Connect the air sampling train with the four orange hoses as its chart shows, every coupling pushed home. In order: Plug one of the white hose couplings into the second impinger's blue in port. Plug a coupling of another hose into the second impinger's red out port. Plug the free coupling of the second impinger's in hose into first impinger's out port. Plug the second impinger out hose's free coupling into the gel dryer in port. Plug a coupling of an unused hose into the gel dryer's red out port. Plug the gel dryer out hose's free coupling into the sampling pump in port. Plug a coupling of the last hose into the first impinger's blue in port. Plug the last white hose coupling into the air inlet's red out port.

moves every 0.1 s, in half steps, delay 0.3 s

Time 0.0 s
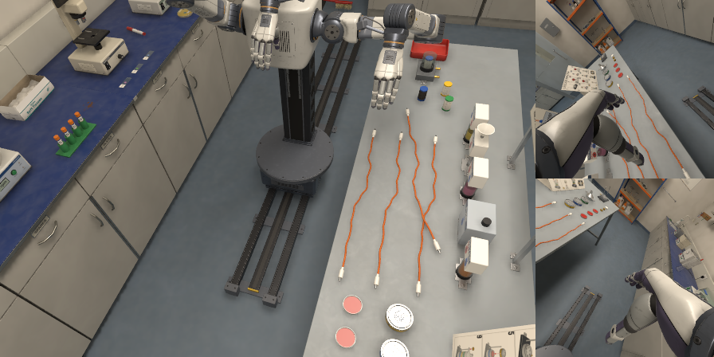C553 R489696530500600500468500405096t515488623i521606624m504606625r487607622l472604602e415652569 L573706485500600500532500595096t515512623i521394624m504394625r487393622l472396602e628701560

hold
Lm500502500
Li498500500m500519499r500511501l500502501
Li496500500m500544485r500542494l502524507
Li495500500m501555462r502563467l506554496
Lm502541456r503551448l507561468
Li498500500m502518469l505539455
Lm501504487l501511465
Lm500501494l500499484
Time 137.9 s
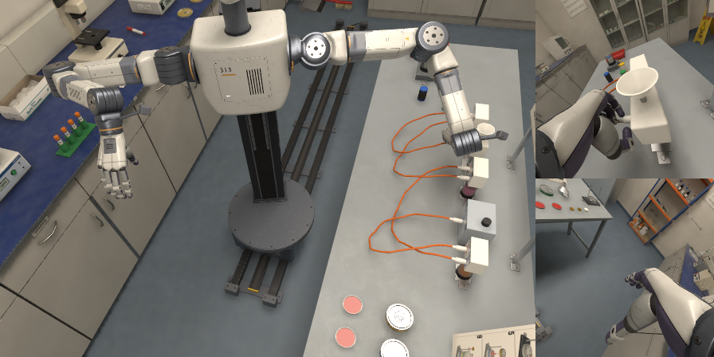C553 R390706412500600500504500400096t515488623i521606624m504606625r487607622l472604602e327676491 L647762475526595515499516401013t518473607i517434607m506457573r491460563l479460557e609678507

L442432511e495468542
L428432519e493470546
L420438525e491466546
L414444528e489454537
L410454526e489450524
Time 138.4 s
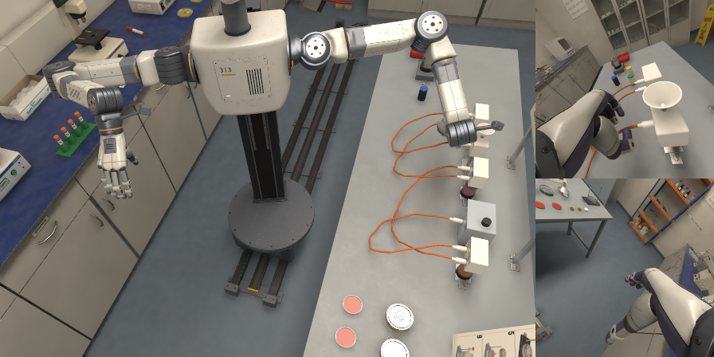C553 R390706412500600500504500400096t515488623i521606624m504606625r487607622l472604602e327676491 L638749476526595515498516401013t517473607i517433608m506457574r490460566l478460559e609671515

L406460524e488444510
L407462521e487444503
L413464519e486442498
L429468514e487450493
L448476511e488458492
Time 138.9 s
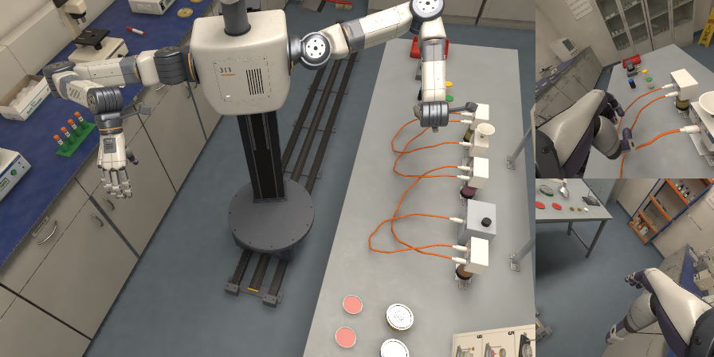C553 R390706413500600500504500400096t515488623i521606624m504606625r487607622l472604602e327676491 L616737482527595515498516401013t517473607i517433608m506457574r490460566l478460559e606659521

L471486505e491472489
L487494503e495482494
Le498492494
hold
hold
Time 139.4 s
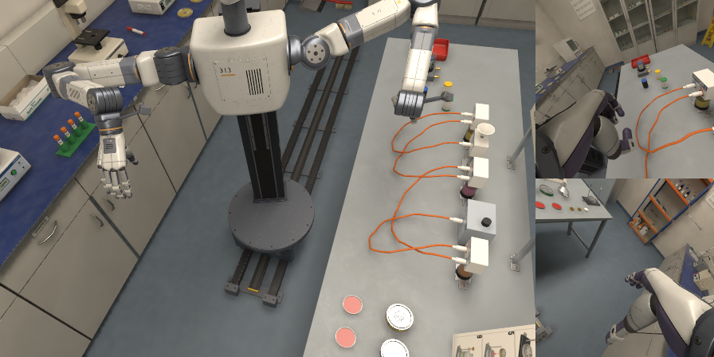C553 R390706413500600500504500400096t515488623i521606624m504606625r487607622l472604602e327676491 L603730485527595516498517401013t517473607i517433608m506457574r490460566l478460559e603650520

hold
hold
hold
hold
hold
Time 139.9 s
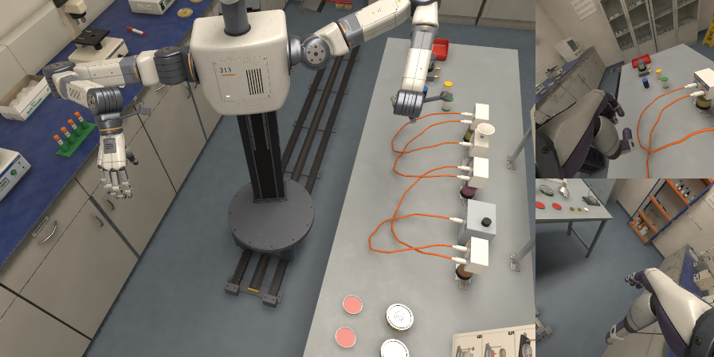C553 R390706413500600500504500400096t515488623i521606624m504606625r487607622l472604602e327676491 L603730485526595516499517401013t517473607i517433608m506457574r490460566l478460559e603649519

hold
hold
hold
hold
hold
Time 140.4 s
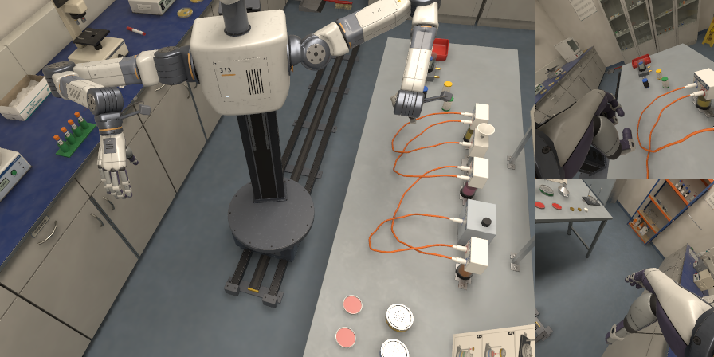C553 R390706413500600500504500400096t515488623i521606624m504606625r487607622l472604602e327676491 L603730485526595516499517401013t517473607i517433608m506457574r490460566l478460559e603649519

done
